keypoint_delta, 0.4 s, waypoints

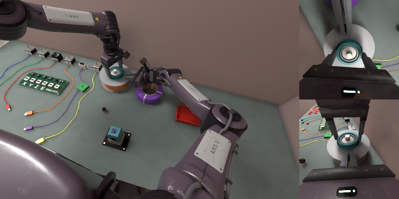R -74 570 527, -80 47 37, 41 -1 91, 5. L -144 558 556, 0 100 0, -57 0 -82, 81. Base. Camera 643, 7 83 56, 100 -8 0

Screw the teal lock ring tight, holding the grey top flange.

R500512498501507493505507502 L502501500477499503520500496 B500500500
